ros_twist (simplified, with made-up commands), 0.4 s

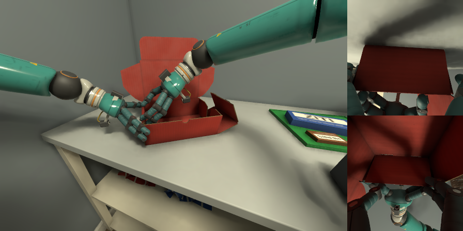R 530 89 910, -15 74 -66, -95 -29 -10, 80, tips 0 -49 145, 12 49 147, -12 47 146. L 548 91 868, 19 -82 -54, 97 23 -1, 126, tips 0 102 126, 12 -102 129, -12 -104 127. Base. Head 0 28. Camera 198 0 1067, 88 0 -47, 0 -100 0

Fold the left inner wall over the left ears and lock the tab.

right_twist: {linear: {x: 0.000, y: 0.000, z: 0.000}, angular: {x: 0.00, y: 0.00, z: 0.00}}
right_gripper: {position: 0.082}
right_thumb: {thumb_x: 0.000, thumb_y: 0.000, thumb_z: 0.000}
right_index: {index_x: 0.000, index_y: 0.000, index_z: 0.000}
right_middle: {middle_x: 0.000, middle_y: 0.000, middle_z: 0.000}
left_twist: {linear: {x: 0.001, y: -0.005, z: -0.001}, angular: {x: 0.00, y: 0.00, z: 0.00}}
left_gripper: {position: 0.126}
left_thumb: {thumb_x: 0.000, thumb_y: -0.006, thumb_z: 0.006}
left_index: {index_x: 0.000, index_y: 0.008, index_z: 0.003}
left_middle: {middle_x: 0.000, middle_y: 0.003, middle_z: 0.001}
cmd_vel: {linear: {x: 0.000, y: 0.000}, angular: {z: 0.000}}
head: {pan: 0.00, tilt: 0.00}
